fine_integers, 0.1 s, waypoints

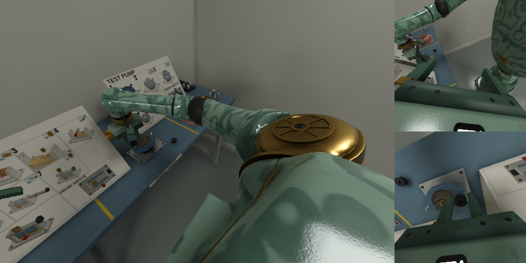R 566 -259 85, 0 1 -100, 12 99 1, 33. L 382 53 278, -29 -84 -46, -81 47 -35, 110. Base. Camera 102 -68 553, 42 -59 -69, -82 -58 0
56645,-25865,8483,1848,31349,80,3329,38167,5335,27844,8980,-20229,9829,11000,0,0,0

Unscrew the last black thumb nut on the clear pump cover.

56733,-25942,8547,9471,29933,54,3329,38200,5346,27839,8977,-20234,9834,11000,16,10,-9
